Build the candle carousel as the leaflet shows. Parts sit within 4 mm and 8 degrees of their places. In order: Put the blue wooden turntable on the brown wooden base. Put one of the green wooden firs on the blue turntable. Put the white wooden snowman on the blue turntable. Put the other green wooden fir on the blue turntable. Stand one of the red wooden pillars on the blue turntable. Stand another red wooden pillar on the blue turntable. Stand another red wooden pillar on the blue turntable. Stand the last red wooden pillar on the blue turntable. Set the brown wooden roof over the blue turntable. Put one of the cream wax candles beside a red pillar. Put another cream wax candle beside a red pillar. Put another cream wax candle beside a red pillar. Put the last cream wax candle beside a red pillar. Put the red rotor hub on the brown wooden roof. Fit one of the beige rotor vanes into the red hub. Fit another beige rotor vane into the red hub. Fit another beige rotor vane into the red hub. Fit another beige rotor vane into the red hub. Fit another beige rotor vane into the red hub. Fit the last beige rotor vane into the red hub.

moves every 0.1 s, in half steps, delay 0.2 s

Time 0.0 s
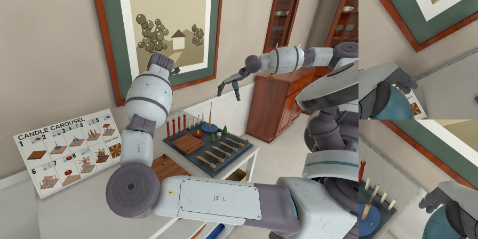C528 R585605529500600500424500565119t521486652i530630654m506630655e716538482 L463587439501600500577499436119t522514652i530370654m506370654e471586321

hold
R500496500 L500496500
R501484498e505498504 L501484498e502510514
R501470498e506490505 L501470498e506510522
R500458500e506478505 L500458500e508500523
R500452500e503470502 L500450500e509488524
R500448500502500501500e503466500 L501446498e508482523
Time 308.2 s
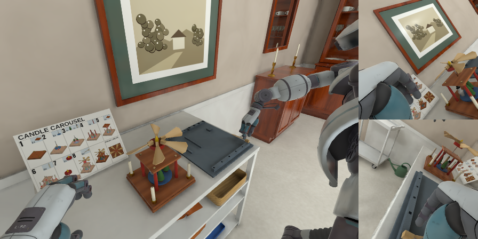C528 R601647468495600495418494444014t521534653i523582655m508554593e730561488 L440592312495586551508551415062t522483653i530401654m506401654e527625240

hold
hold
hold
Rt500504500i500497500
Rt500505500i500496500
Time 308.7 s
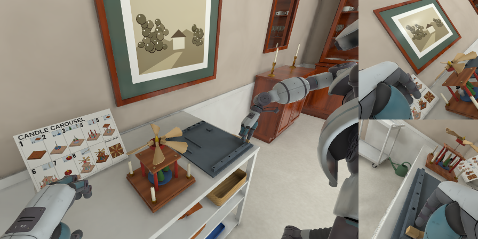C528 R601651468495600495417494444014t521534653i523582655m508554593e729562488 L440592312495586551508551415062t522483653i530401654m506401654e527625240

Rt500505500i500496500
Rt500504500i500495500
Rt500504500i500496500
Rt500504500i501495500
Rt500504500i501495500
Rt500504500i501495500
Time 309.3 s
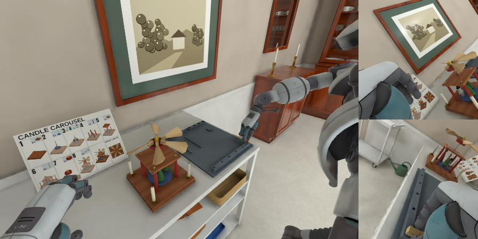C528 R601651468495600495418494444005t522540653i524576655m508554592e729562488 L440592312495586551508551415062t522483653i530401654m506401654e527625240

Rt500504500i500497500
Rt500503499i500497499
Rt500508497i501492497m500500497
R500502500t501512495i502487495m501500496
Rt501513495i502487495
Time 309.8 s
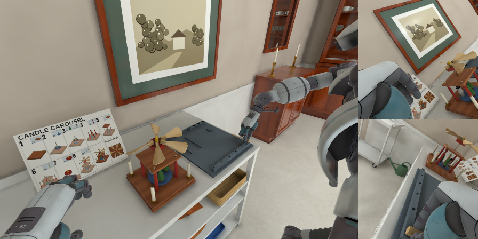C528 R601651468495600495417494444000t522544654i524573655m508554593e729562488 L440592312495586551508551415062t522483653i530401654m506401654e527625240

Ri502487496m500500496
Rt501513496m500500496
Rm500500496
Rm500500496
R500492500
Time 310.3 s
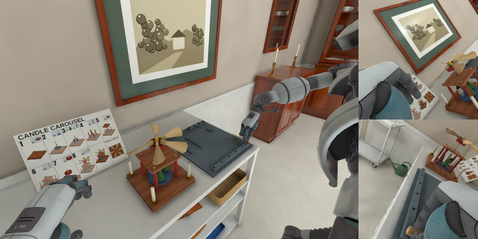C528 R601652468495600495417494444000t521545652i524571655m509555587e729562488 L440592312495586551508551415062t522483653i530401654m506401654e527625240

R500480500m500500496
R492468497
R477458490500498500500m500500497
R456452479500496500500t502513496m500501498e470502520
R434450471502494501500e447510530
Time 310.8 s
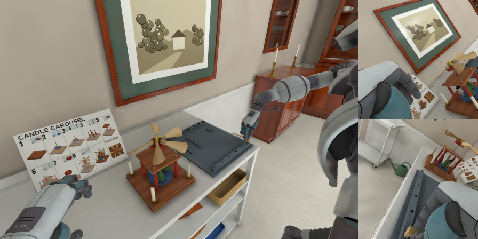C528 R601648468495600495417494444000t521544652i524571655m509555581e730561488 L440592312495586551508551415062t522483653i530401654m506401654e527625240

R418448463502494501500e430522537
R412452457500492500500e416532539
R411452458499492502500e410530537
R411452458500490503500e401522536
R410452457500490503500e399514534
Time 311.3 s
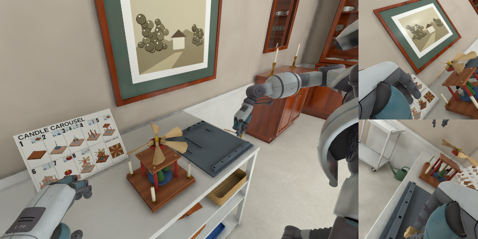C528 R584635460495600496420494440000t521545652i524571655m509556579e715566496 L440592312495586551508551414062t522483653i530401654m506401654e527625240

R410452457500490503500e391516528
R410454457502490501500e391512526
R411454458502490501500e390508520
R411454458500490503500e389502514
R412454457500488503500e388498509
